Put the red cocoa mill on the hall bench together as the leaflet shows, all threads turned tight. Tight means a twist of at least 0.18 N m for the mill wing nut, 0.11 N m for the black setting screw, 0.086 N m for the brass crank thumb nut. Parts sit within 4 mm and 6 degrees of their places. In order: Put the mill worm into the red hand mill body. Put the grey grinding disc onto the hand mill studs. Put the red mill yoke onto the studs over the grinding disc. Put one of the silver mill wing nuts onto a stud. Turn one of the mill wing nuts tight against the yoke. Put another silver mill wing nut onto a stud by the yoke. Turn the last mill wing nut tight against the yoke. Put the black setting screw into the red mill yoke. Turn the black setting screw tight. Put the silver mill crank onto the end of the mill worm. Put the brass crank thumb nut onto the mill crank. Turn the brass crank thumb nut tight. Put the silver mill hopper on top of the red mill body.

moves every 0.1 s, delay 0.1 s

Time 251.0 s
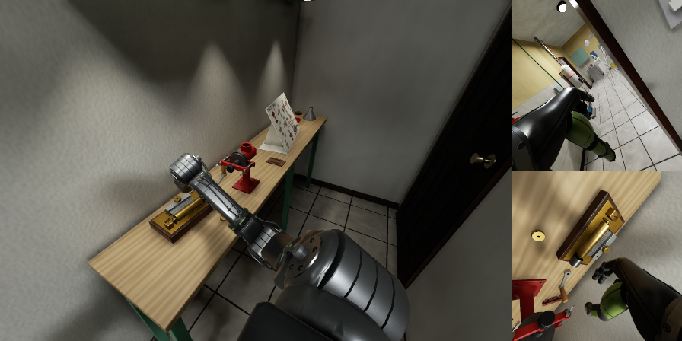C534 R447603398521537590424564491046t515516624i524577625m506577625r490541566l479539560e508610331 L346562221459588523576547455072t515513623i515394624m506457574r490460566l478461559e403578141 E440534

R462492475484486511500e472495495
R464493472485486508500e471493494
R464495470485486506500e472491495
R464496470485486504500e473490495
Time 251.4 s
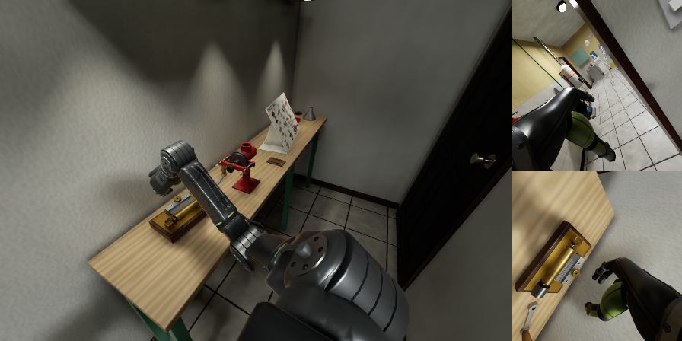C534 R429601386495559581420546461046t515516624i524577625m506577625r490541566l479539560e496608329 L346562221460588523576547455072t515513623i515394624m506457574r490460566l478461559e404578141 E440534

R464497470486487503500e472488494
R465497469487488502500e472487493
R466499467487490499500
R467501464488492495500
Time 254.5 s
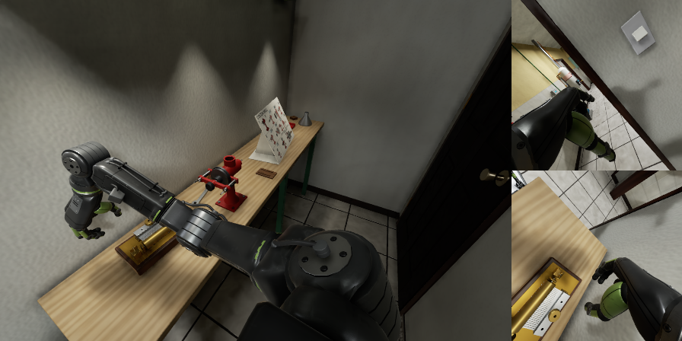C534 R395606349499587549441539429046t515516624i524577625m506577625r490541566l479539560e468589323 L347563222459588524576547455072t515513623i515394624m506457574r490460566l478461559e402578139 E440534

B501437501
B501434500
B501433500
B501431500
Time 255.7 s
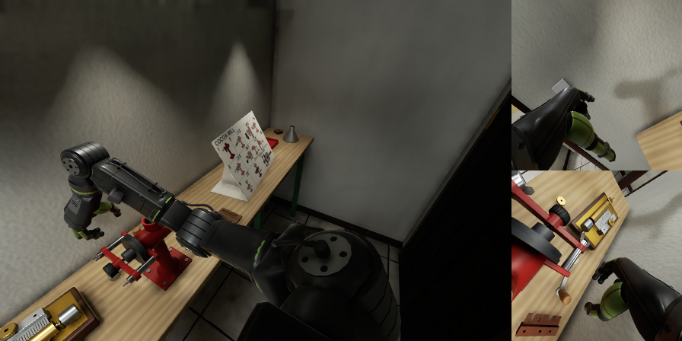C534 R395606348499587549441539429046t515516624i524577625m506577625r490541566l479539560e467588322 L347563221460588524576547455072t515513623i515394624m506457574r490460566l478461559e402578138 E440534

B501443500
B501446500
B500451501
B500456501
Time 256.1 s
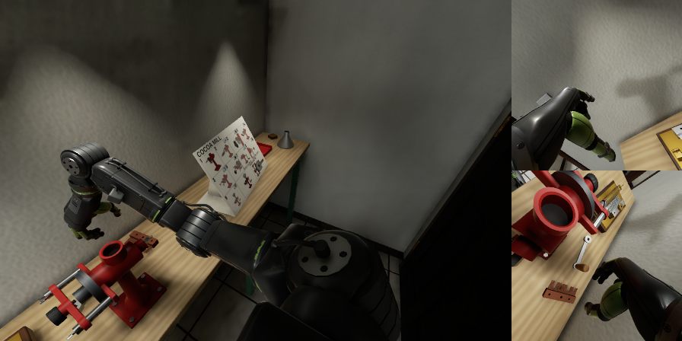C534 R395606348499587549441539429046t515516624i524577625m506577625r490541566l479539560e467588322 L346562221459588523576547455072t515513623i515394624m506457574r490460566l478461559e402578138 E440534

B501461500
B501466500
B500472500
B500477500
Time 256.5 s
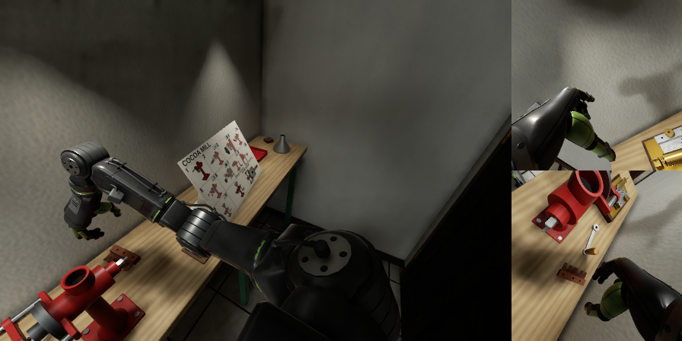C534 R395606348499587549441539429046t515516624i524577625m506577625r490541566l479539560e468588323 L346562221459588523576547455072t515513623i515394624m506457574r490460566l478461559e403578139 E440534

B500484500
B500490500
hold
hold
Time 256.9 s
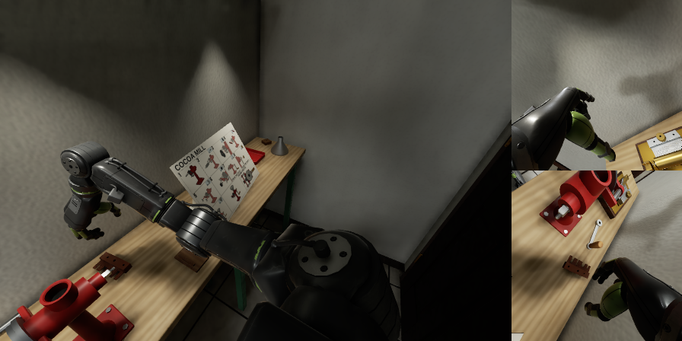C534 R395606348499587549441539429046t515516624i524577625m506577625r490541566l479539560e469588324 L346562221459588523576547455072t515513623i515394624m506457574r490460566l478461559e403578140 E440534

hold
hold
hold
hold
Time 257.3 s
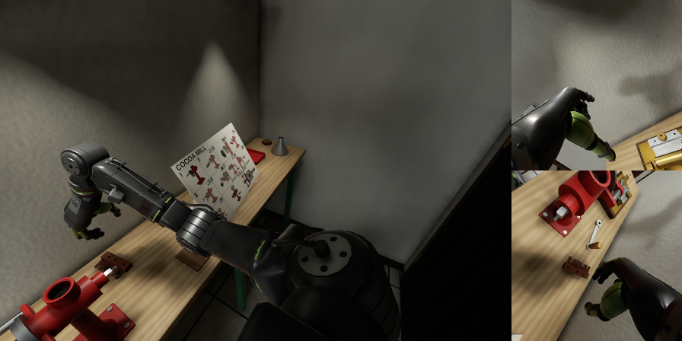C534 R395606348499587549441539429046t515516624i524577625m506577625r490541566l479539560e469588325 L347563221460588524576547455072t515513623i515394624m506457574r490460566l478461559e404578141 E440534

hold
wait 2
E502500
E517506
E545516
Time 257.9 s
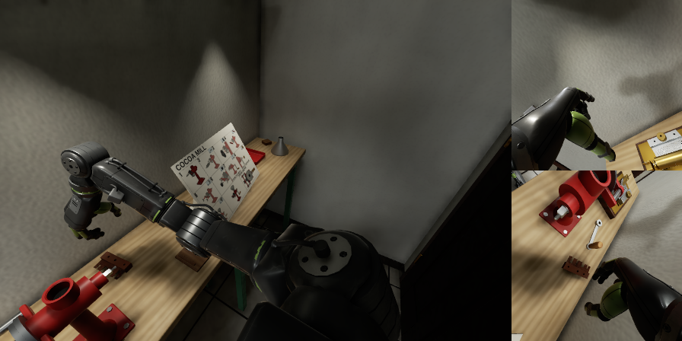C534 R396606349499587549441539430046t515516624i524577625m506577625r490541566l479539560e470588325 L347563222460588524576547455072t515513623i515394624m506457574r490460566l478461559e403578141 E440534

E579529
E609540
E629547
E635549
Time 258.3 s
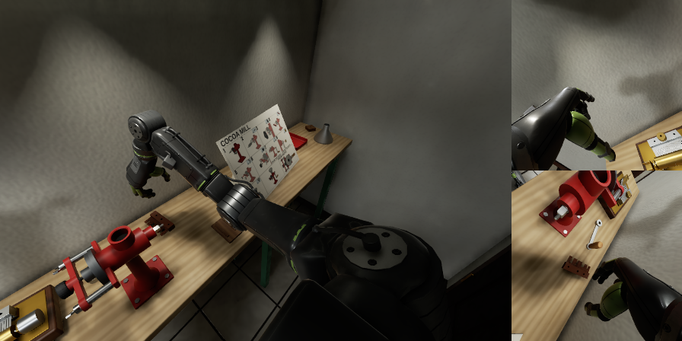C540 R433604373513587548424539448046t515516624i524577625m506577625r490541566l479539560e497586331 L351560265468588534561547436072t515513623i515394624m506457574r490460566l478461559e383575171 E456540

E627546
E604538
E569525
hold
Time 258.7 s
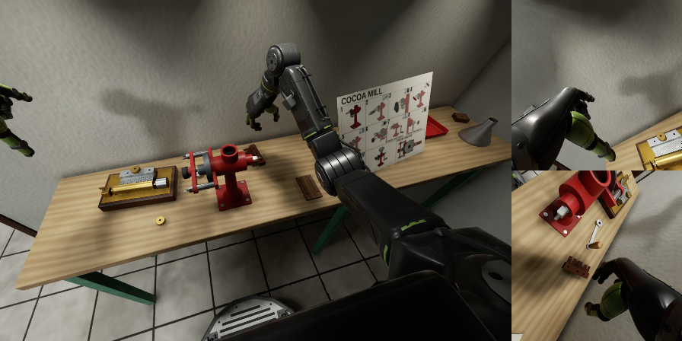C553 R525600389537587532408539500046t515516624i524577625m506577625r490541566l479539560e554582317 L396556345492588546514547413072t515513623i515394624m506457574r490460566l478461559e371571249 E490552

hold
hold
hold
hold
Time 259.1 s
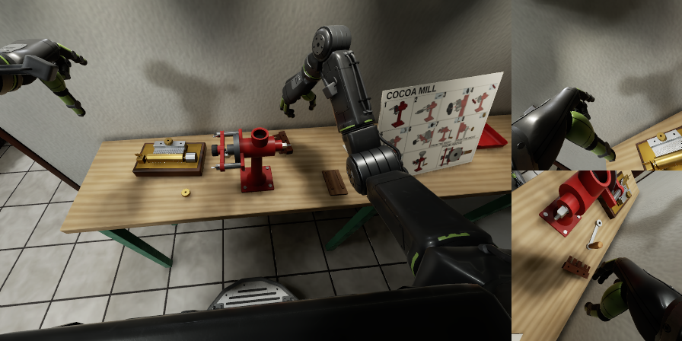C554 R537599386540587529408539508046t515516624i524577625m506577625r490541566l479539560e561582313 L405556353496588547507547412072t515513623i515394624m506457574r490460566l478461559e372571260 E495554

hold
R500499499500500501500
R491501496499498504500e500500500
R479504494497496508500e500500499
R469507492496495511500e501499500
R462508490496494514500e503498501
